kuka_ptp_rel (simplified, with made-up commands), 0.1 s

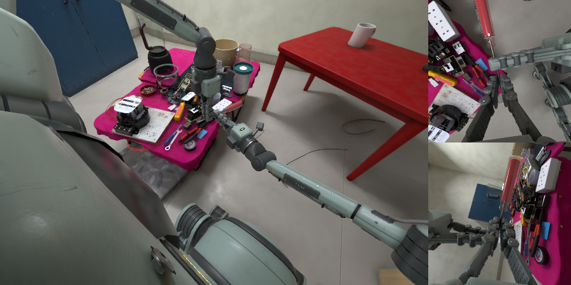R joints 52 2 -98 72 -106 -19 -107, 504 338 176, 29 96 0, 0 0 -100, 4. L joints -48 120 23 112 100 -56 20, 467 356 190, 0 0 -100, -29 -96 0, 6. Torso joints 21. Camera 127 48 605, 48 39 -78, 63 -78 0

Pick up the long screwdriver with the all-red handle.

R: GRIP(0.0)
L: GRIP(17.8)
